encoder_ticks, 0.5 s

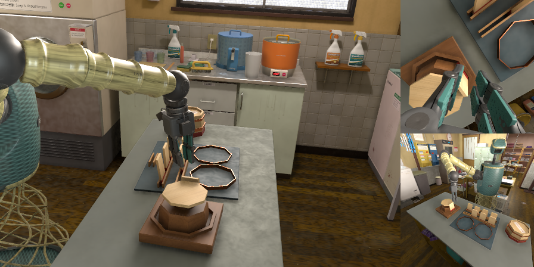R joints 154 55 24 115 -69 -65 -70, 660 -396 183, 14 0 -99, 94 31 13, 24. Torso joints 540. Camera 428 -1408 724, 25 88 -40, 97 -25 4
3797,2673,2317,3360,1262,1306,1255,24,540

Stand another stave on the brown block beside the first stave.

3813,2635,2293,3382,1261,1338,1523,24,539
